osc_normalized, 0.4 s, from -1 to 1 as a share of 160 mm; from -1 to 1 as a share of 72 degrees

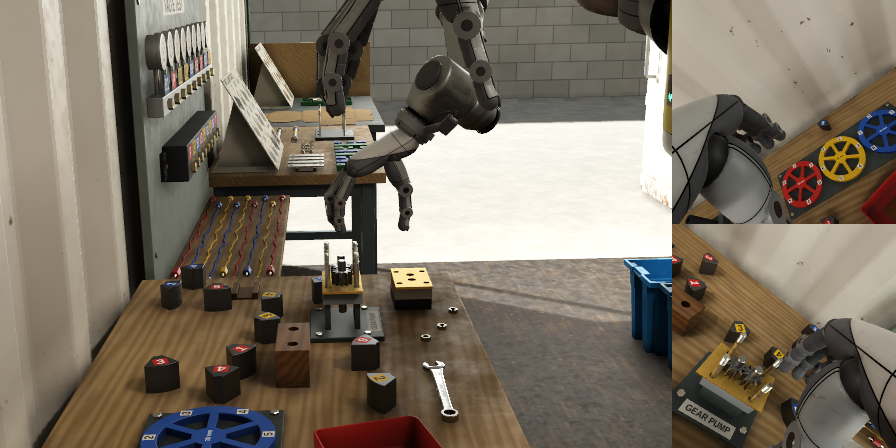R 499 -263 1001, 0 0 -100, 100 0 0, 81, tips 11 4 134, 25 100 136, 6 102 135, -11 101 131. L 499 342 1266, 0 0 -100, -100 0 0, 104, tips 9 10 133, 25 -112 135, 6 -113 135, -11 -113 131. Base. Camera 570 1071 1349, -1 -97 -25, -100 2 -2

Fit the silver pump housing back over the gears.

[-0.348, -0.354, -0.168, 0.006, 0.000, 0.001, -0.38, 0.000, 0.024, 0.001, 0.000, -0.008, -0.001, 0.000, -0.007, 0.000, 0.000, -0.014, 0.000, -0.001, -0.003, 0.001, 0.000, 0.000, 0.000, -1.00, 0.000, 0.000, 0.000, 0.000, 0.000, 0.000, 0.000, 0.000, 0.000, 0.000, 0.000, 0.000, 0.000, 0.000, 0.000]
